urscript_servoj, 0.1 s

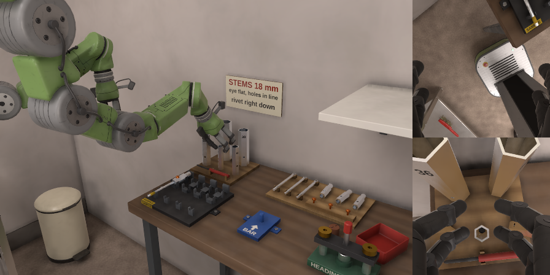R joints -14 10 33 56 15 -80 127, 683 -79 106, 55 0 -84, 1 -100 0, 31, tips 18 -24 147, 18 23 147, -18 23 147, -18 -23 147. L joints -13 -50 90 78 72 -155 141, 375 108 215, 3 -10 -99, -50 -86 7, 126, tips 18 74 147, 18 -74 147, -18 -74 147, -18 74 147. Torso joints 780. Base. Camera -153 -905 603, 63 68 -37, 73 -69 -4
servoj([-0.2464, 0.1816, 0.5765, 0.9792, 0.2552, -1.3900, 2.2159]) # right
rq_move(193) # right
set_thumb([0.018, -0.024, 0.147]) # right
set_index([0.018, 0.023, 0.147]) # right
set_middle([-0.018, 0.023, 0.147]) # right
set_ring([-0.018, -0.023, 0.147]) # right
servoj([-0.2223, -0.8725, 1.5709, 1.3695, 1.2504, -2.6987, 2.4648]) # left
rq_move(0) # left
set_thumb([0.018, 0.074, 0.147]) # left
set_index([0.018, -0.074, 0.147]) # left
set_middle([-0.018, -0.074, 0.147]) # left
set_ring([-0.018, 0.074, 0.147]) # left
set_torso([0.780])
set_base([0.000, 0.000, 0.0000])

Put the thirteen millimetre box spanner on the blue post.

servoj([-0.2451, 0.1840, 0.5675, 0.9729, 0.2501, -1.3736, 2.2103]) # right
rq_move(192) # right
